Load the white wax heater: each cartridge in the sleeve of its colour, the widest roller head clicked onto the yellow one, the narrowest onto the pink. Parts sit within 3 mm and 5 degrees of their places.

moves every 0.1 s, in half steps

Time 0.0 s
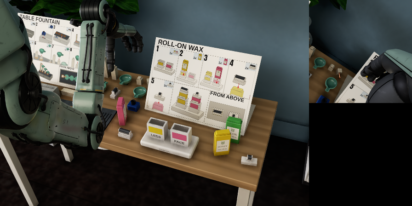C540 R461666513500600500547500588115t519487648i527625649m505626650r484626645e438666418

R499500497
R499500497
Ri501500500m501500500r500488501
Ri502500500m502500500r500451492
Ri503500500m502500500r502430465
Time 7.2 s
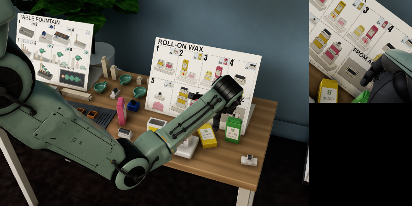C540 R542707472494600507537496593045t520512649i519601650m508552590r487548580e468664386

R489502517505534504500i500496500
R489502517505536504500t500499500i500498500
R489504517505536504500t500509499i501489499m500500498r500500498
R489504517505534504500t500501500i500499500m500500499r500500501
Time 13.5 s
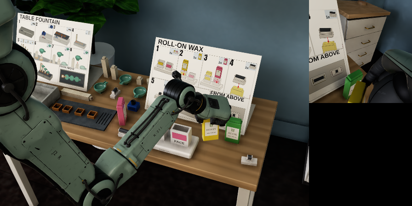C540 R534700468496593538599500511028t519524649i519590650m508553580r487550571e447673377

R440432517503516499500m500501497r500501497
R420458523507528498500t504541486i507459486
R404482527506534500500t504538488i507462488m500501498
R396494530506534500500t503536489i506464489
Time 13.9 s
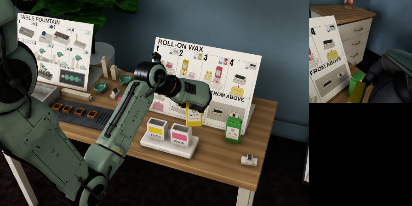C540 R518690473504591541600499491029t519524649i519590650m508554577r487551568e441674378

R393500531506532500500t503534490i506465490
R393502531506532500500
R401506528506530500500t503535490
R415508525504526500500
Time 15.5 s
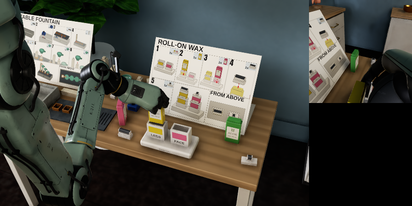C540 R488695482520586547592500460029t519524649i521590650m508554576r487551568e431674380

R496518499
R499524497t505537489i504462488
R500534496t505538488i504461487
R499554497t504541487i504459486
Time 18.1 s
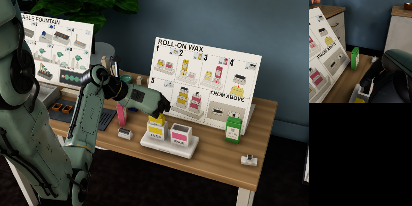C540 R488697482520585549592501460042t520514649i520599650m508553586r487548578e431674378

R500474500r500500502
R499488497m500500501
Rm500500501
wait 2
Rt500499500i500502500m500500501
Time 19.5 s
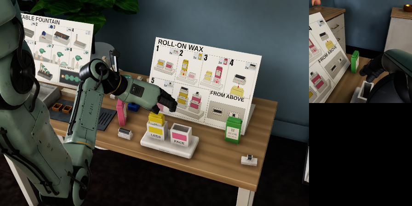C540 R488693482521585549592501460115t519488648i531625649m508623650r487548579e431674380

R491504505496498500500t500503501i500495501m500492500
R477508519491494501500t500506501i500491501m500488500
R463512535483490504500t500509501i500489500m500488500
R448516551476486506500t500511500i500489499m500491500
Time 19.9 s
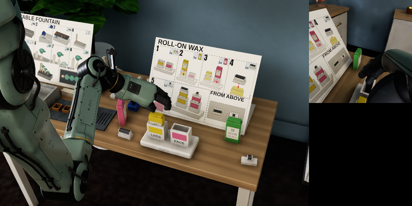C540 R484695486517589543593499464102t519494649i531615650m508614650r487548579e431673385

R440520560472484506500t500511500i500490500m500491500
R434520564471482508500t500510500i500490500m500489500
R434520564470480510500t500510500i500490500m500489500
R434520564470480510500t500511500i500489500m500489500
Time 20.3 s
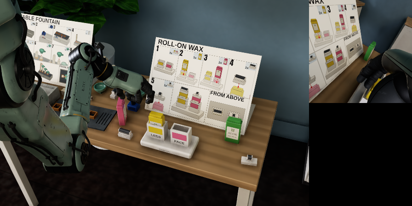C540 R469700500508597524597497477076t519506649i530602650m508601650r487548579e429666402

R437520561471482508500t500510500i500489500m500489500
R441520557474484507500t500510500i500489500m500489500
R453516544478486506500t500510500i500489500m500489500
R465510529487490506500t500510500i500495500m500495500
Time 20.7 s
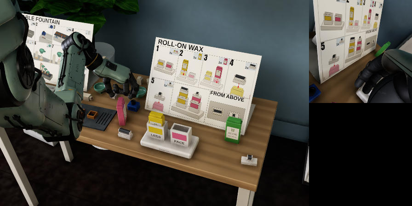C540 R456705512502600503599499490050t519519649i530589650m508588650r487548579e425655420

R480504514494494504500t500510500i500495500m500496500
R492500503t500503499m500497499
R499500497500500500500t501515496i499489498m500490497r500501497
Rt500501500i500499500m500499500r500500501
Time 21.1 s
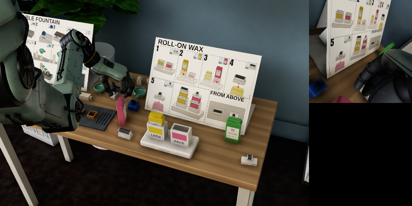C540 R454706514500600500600500492034t519529648i530582650m508581649r487548579e425652423

Rt501506499i500497499m500498500r500501500
R500510496t500495502i501504501m500505502r500500502
R501528496
R501542496
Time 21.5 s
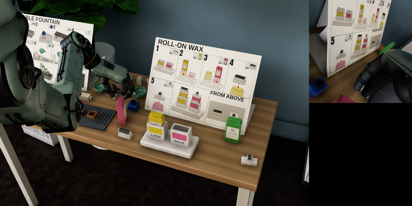C540 R454709514500600500600500492033t520530648i531582650m508583650r487549580e425653423

R500546496
R500544496i500501500
R500536496
R500522496
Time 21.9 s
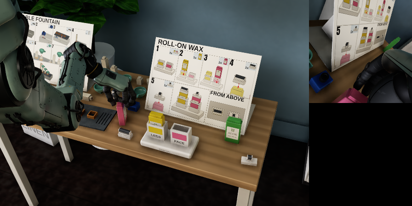C540 R454718514500600499600500492035t520529649i531583650m508583650r487549580e425652423

hold
hold
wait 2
Rt500504500i500497500m500496500
Rt500508500i500493500m500493500
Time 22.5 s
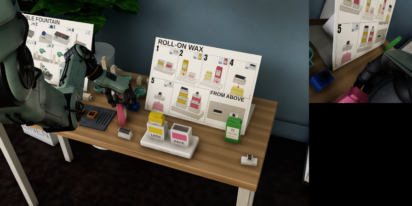C540 R454719514500600500600500492035t520529649i531583650m508583650r487549580e425652423

Rt500510500i500490500m500490500
Rt500505500i500495500m500495500
Rt500501500i500495500
Rt500508498i499497499m500496498r500500499
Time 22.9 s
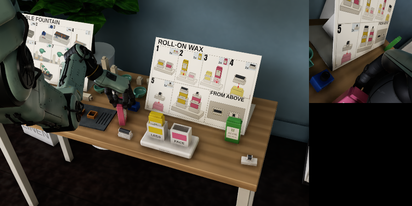C540 R454719514500600500600500492022t520535649i531576650m508576650r487549580e425652423

Rt502524492i498489496m499489495r500500497
Rt504538484i497483493m499483492r500500496
R500488496t505540482i497481493m499481491
R500464496i497480493m499480491r500500497
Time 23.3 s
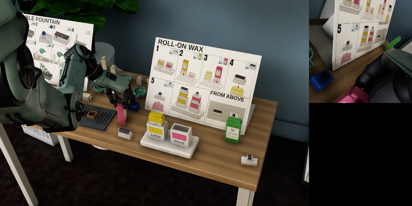C540 R454718514500600500600500492018t520538648i530575650m508575650r487549576e425653423

R504438495r500500497
R513418494r500500497
R523414490500494500500t504536484m498481491r500501497
R535424488500482500500t504534486i498481493r500501497
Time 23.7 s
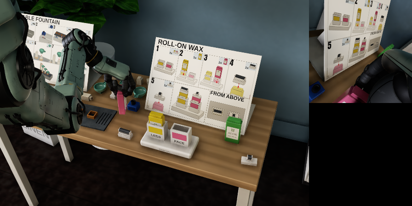C540 R457702513500600501600500494017t520539648i530575650m508575650r487549573e426654422

R544442485500474500500t504532486i498482493m499482492r500501497
R550454483500468500500t504531488i498482494m499483493r500501497
R555464481500464500500t503531488i498483494r500501497
R559472480500464500500t503531488i498484494m499484493r500501498
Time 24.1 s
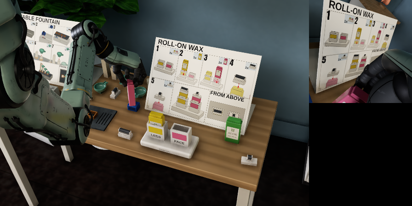C540 R468691510499600500598501518018t520538648i531575650m507575650r487550569e432659415

R563476477501464498500t503530488r500501498
R563476471501464498500t503530489
R561476464500464500500i498485495
R558476461500464500500
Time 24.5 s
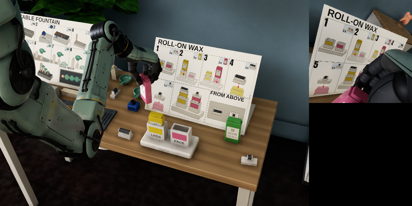C540 R482685504500600500589500545018t520538648i531575650m508575650r487551567e439663407

R554478455500464500500
R554478450500464500500
R552476443501464498500
R550476438500464500500
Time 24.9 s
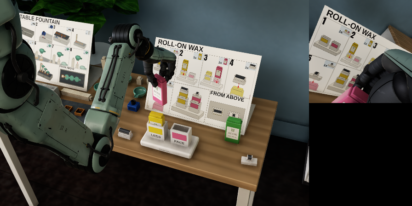C540 R495680494500600500573500568018t520538648i531575650m508575650r487551567e445666399

R546480437500466500500
R542486437500466500500
R537498444500464500500
R534508451500466500500
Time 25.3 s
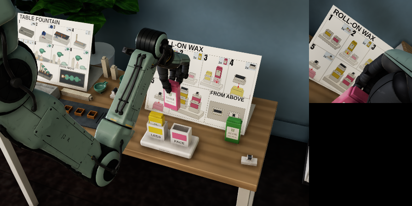C540 R505677481500600500551500586018t520538648i531575650m508575650r487551567e451668391

R528530457499474502500
R522558466
R513566477
R505552487
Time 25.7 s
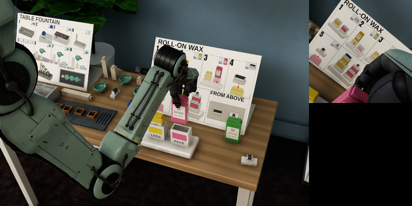C540 R510688474499600500541501591018t520538648i531575650m508575650r487551567e451670384

R500530496
hold
hold
hold
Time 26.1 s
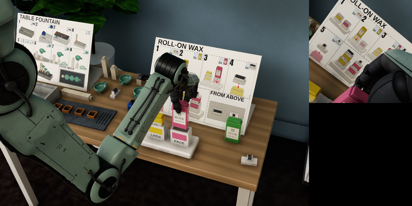C540 R510692474499600500541501591018t520538648i531575650m508575650r487551567e450671383

R499500497
R497504497501500498500
R497512497504502495500
R497518497
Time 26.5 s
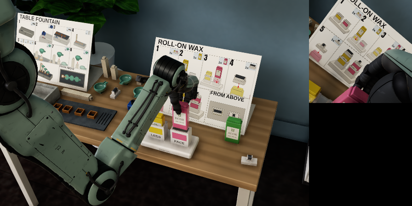C540 R510694474501600501542498591018t520538648i531575650m508575650r487551567e448671381

R497520497
R499522497
R501528498
R499538497
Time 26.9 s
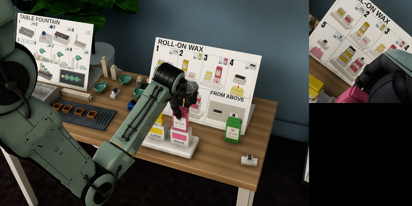C540 R510699474501600501542498591018t520538648i531575650m508575650r487551567e447672380

R497548497
R497550497
R499544497
R499532497501500498500
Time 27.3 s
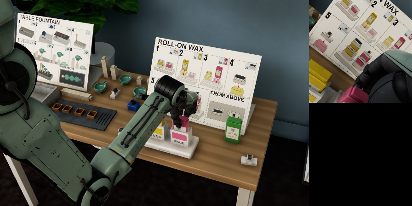C540 R510710474501600501542498591018t520538648i531575650m508575650r487551567e445673377

R499522497
R499514497t504529489m499485493
R499506497
hold
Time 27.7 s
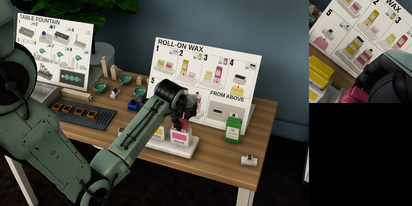C540 R510712474502600501542498591018t520538648i531575650m509575650r487551567e444673377

Rt504531488i497484495m498484493
hold
Rt502516495i499492498m499492497
R499502497t501500500i501500500m501500500
Rt500499500i501500500m501501500
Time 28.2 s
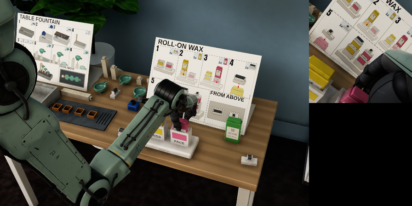C540 R510712474502600502542498591020t520536649i531575650m508576650r487551567e444673377

R499500497i500501500m501501500
Rt500500499m500501500
Ri500501500m500501500
R499488497t500496500i500505500m500505500r500500501
R499468497t500492500i500510499m500508499r500498506
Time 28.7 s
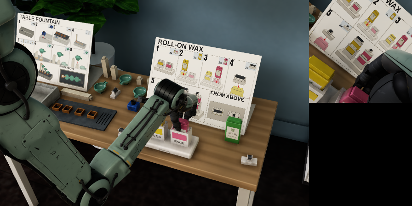C540 R510711473502600501542498591024t520535648i531578650m508578650r487551567e444673377

R491448501i499508499m500506499r500497509
R474438507t500496500i500503500m500503500r500498509
R450446517r500499506
R425474527499502502500r500500504
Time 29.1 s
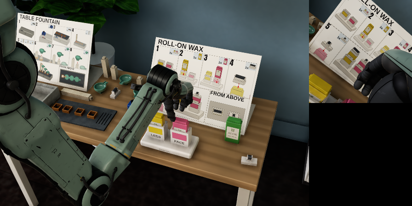C540 R504699476502600502542498591037t520528648i531585650m509584650r487549577e444673379

R408494531i500499500
R404500531
R406502532499502502500r500500501
R405506534
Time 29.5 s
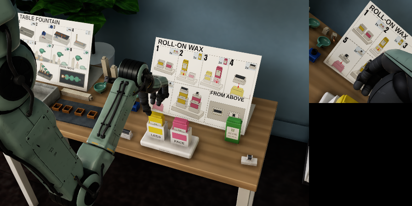C540 R484698483501600501544499590037t520528648i531584650m509584650r487549579e438674378

R406514532499500502500
R411528530499500502500
R421548527
R434568521
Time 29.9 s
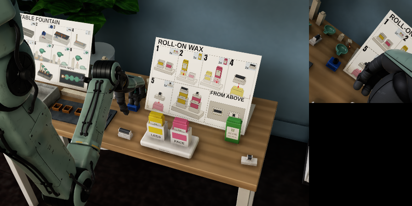C540 R464704490501600500544500590037t520528648i531584650m509584650r487548580e433674379

R454578512
R474580505
R489568500
R496548499
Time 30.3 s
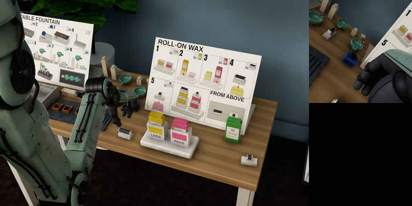C540 R457721492501600500544500590037t520528648i531584650m509584650r487548580e431675376

R499528497
R501512496
R501504498500502500500
R499500497
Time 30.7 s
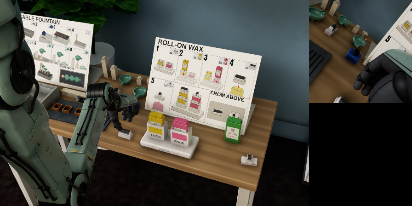C540 R457724492500600500545500590037t520528648i531584650m509584650r487548580e431675376

hold
R499510497
R499528497
R499544497
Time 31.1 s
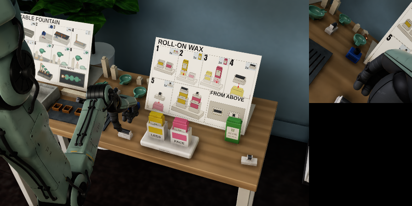C540 R457727492500600500545500589037t520528648i531584650m509584650r487548580e431675376

R499550497502500501500
R499546497
R499536497
R499522497
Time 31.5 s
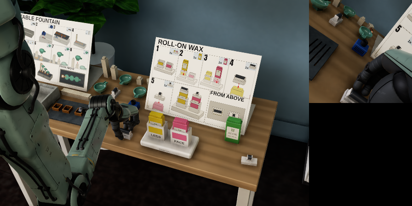C540 R457737492500600500545500589037t520528648i531584650m509584650r487548580e431675375

R499510497
hold
hold
Ri500498500m500498500
Rt500504500i500494500m500495500
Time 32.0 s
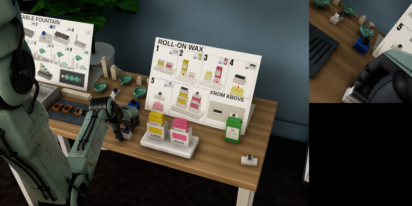C540 R457738492500600500545500589036t520528648i531583650m509583650r487548580e431675375

Rt500508500i500491500m500491500
Rt500510500i500495500m500495500
Rt500509501i500494500m500495500
Rt500498500i500499500m500499500
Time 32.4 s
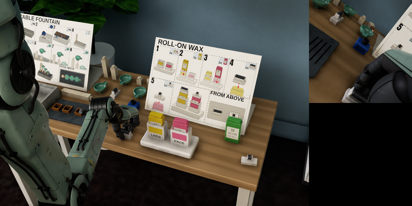C540 R457738492500600500545500589022t520536649i531576650m509577650r487548580e431675375

Rt501511496i498491497m499492496r500500498
Rt503527489i497485494m499485493r500500496
R498498499t504538484i497481493m499482492
R498482499r500500496
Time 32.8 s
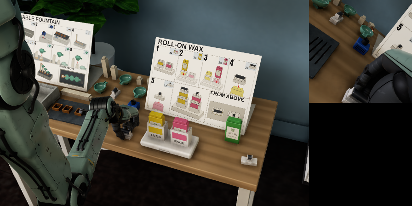C540 R457737492500600500545500589018t520537648i531574649m509574649r487549576e431675375

R499460497t504537484i497480493m498482492r500500497
R501438496r500500497
R501424496r500501497
R505414498
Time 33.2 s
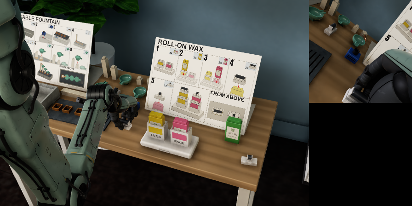C540 R457723492500600501545499589018t520537648i530575650m507574649r487549572e431675375

R510410495t504536485r500501497
R520410493
R532414489t504535485m500482492r500501497
R550428483497498501500t503534486i498480493m500483493
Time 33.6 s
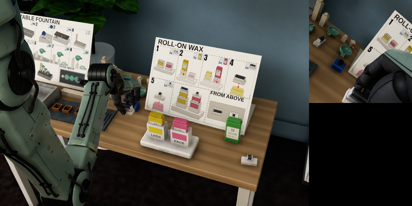C540 R463703490500600501545499590018t520537648i530574650m507574649r487550569e432674378

R566444479497496501500
R580470476t503533487i498481493r500501499
R586490471500498500500t503532488i497482494m500484493
R579502473500496500500t503530489i497483494
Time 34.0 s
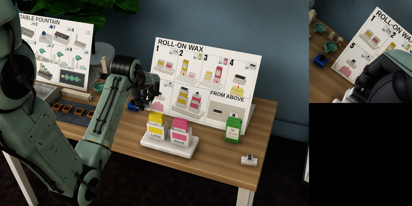C540 R481697485499600500542500591018t519537648i531574650m508575650r487551568e438673381

R564508478t503529489i497484494m500485493
R540516486t503528490i498485494m499486494
R516522491t503527490
R503516497t503528490
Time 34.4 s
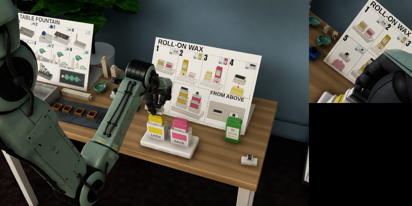C540 R489701483499600500541500591019t519536648i530574650m508575650r487551568e440673380

R499506497t503530489i498484494m499485493
R497500497501500498500t503532488i498483494m499484493
Rt503533487
R499502497
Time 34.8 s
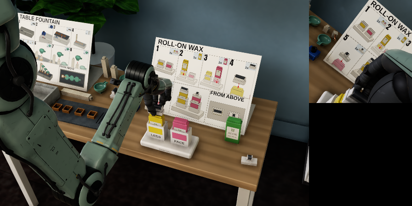C540 R489701483500600500541500591018t519537648i531574650m508575650r487551568e440673380

R498506499503502499500
R497510501503502497500
R498510499503502499500
R498512499503502499500t504532488
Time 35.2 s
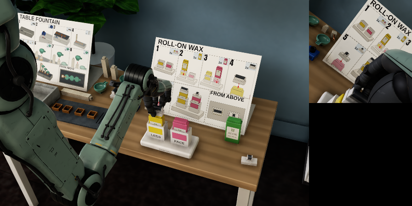C540 R489703483501600502543498590018t519537648i531574650m508575650r487551568e439674378

R498514499
R499516497
R499518497
R499522497
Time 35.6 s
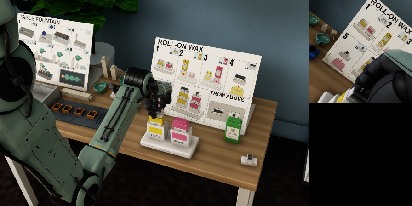C540 R489705483502600503543497590018t519537648i531574650m508574650r487551568e439674378

R499528497
R499532497
hold
hold
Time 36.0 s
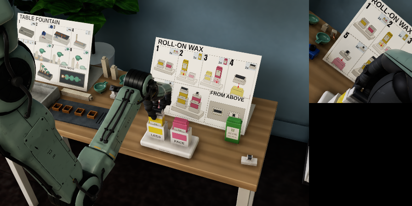C540 R489706484502600504543496590018t519536648i531573650m508574649r487551568e438674377

R499514497t505534487i497483494m499484493
R497504497
R499496497
R499492497
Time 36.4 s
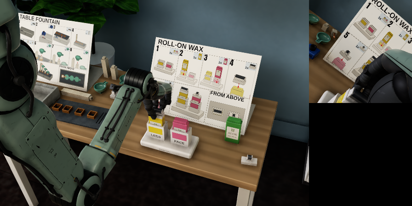C540 R489706484501600502543497590018t519536648i531574650m507574649r487551568e438674377

R499492497
R497494497t504533487
hold
R499500497t504532488i497483494m500484493
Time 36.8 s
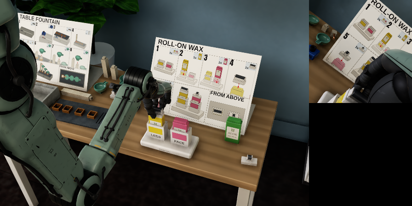C540 R489705483501600503543497590018t519536648i531574650m507574649r487551568e439674378

Rt502524492i498487496m500488495
R499504497t501508498i499496499m500496499
R499508497t500499500i501500500m499500500
R499506497i500501500m499501500
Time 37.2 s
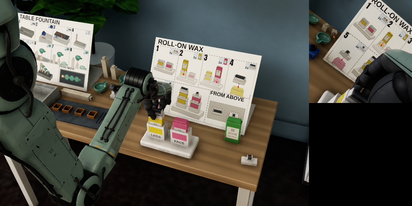C540 R489706483501600502543497590022t519534648i531575650m507575650r487551568e438674377

hold
Rt500500499i500501500m500501500
R499496497t500498500i500503500m500503500
R499478497t500494500i500509499m500507499r500499503
R501458496t501493501m501507500r500498507
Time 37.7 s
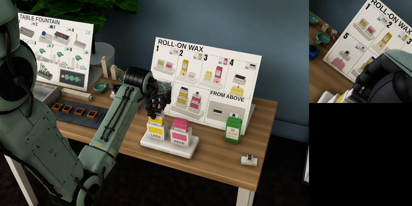C540 R489703483501600503543497590028t519532648i531579650m507579650r487551568e439674378

R509438493t501496501i500506500m501505500r500497508
R524428488r500498508
R554458476499496502500t500501500i500500501
R580496467497494501500r500500503
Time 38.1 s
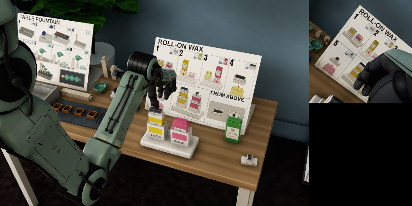C540 R495691481501600503542497591037t520528649i531585650m508584650r487548578e443672382

R589522460497494501500r500500502
R591530460500494500500
R589534460500494500500
R586534461498494499500
